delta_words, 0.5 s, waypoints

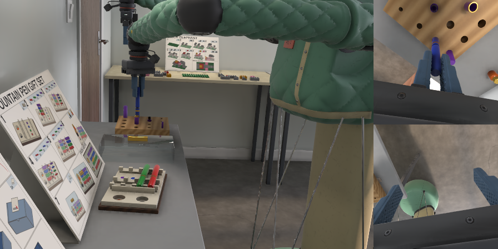R -249 117 1820, 0 100 0, -8 0 100, 110. L -161 281 1500, 1 100 0, -83 0 -56, 14. Camera 422, 1 25 97, 100 -5 0

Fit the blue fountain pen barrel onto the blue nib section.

R right 1 up 1 L up 2 near 1 ccw 2 open 15
